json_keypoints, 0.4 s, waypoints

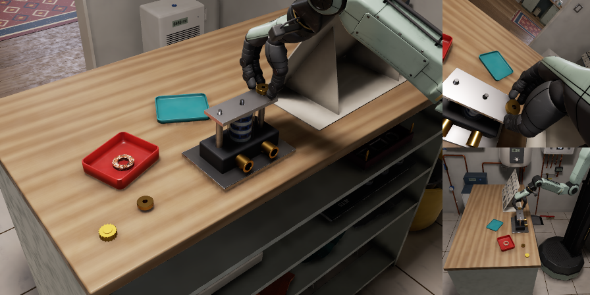R 603 -26 149, 0 0 -100, 93 -36 0, 30, tips 20 31 148, 31 80 150, 8 81 150, -13 50 73. Camera 208 685 628, 45 -64 -62, -81 -58 2
{"arm": {"points": [603.4, -25.7, 269.3, 579.4, -16.8, 149.4, 626.5, -34.9, 149.2], "thumb": [20.2, 31.0, 148.2], "index": [30.9, 80.3, 149.7], "middle": [8.1, 80.7, 149.7], "ring": [-13.4, 49.7, 73.2]}}

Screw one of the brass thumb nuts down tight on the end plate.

{"arm": {"points": [603.7, -26.2, 269.0, 577.6, -30.0, 149.2, 628.2, -21.7, 148.9], "thumb": [20.3, 31.1, 148.3], "index": [30.9, 81.1, 149.7], "middle": [8.1, 81.1, 149.7], "ring": [-13.4, 48.7, 79.2]}}
